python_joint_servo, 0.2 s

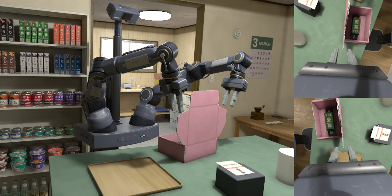R joints 7 53 52 42 -42 97 -64, 613 -119 241, 1 31 -95, 100 -2 0, 30. L joints 15 50 41 37 -27 99 -81, 618 221 238, 0 -41 -91, -100 0 0, 30. Torso joints 513. Base. Camera 1290 -824 417, -77 62 -14, 63 78 4
right.servo_j([0.115, 0.925, 0.909, 0.732, -0.726, 1.697, -1.119])
right.gripper.move(0.030)
left.servo_j([0.255, 0.868, 0.716, 0.639, -0.467, 1.730, -1.407])
left.gripper.move(0.030)
torso.move(0.513)
base.move(0.000, 0.000, 0.000)

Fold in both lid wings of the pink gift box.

right.servo_j([0.135, 0.937, 0.914, 0.785, -0.732, 1.650, -1.100])
left.servo_j([0.275, 0.864, 0.717, 0.712, -0.461, 1.670, -1.393])
